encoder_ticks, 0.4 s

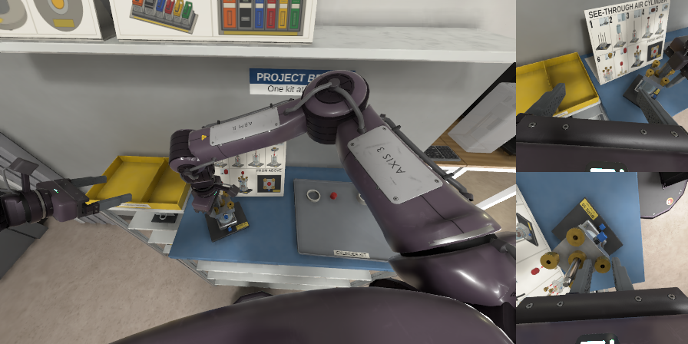R joints 103 -4 -112 84 -69 15 110, 437 78 175, -1 -1 -100, -93 37 0, 30. L joints 88 105 -92 121 -34 19 -107, 477 331 309, 61 -54 -57, -67 -75 0, 110. Torso joints 846. Base. Camera 132 -11 703, 64 -12 -76, -19 -98 0
3216,2002,771,3006,1268,2219,3304,30,3047,3245,1000,3430,1657,2269,831,110,846,0,0,2048

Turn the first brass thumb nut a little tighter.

3214,2007,771,3015,1273,2207,3308,0,3047,3245,999,3429,1657,2269,831,110,846,0,0,2048
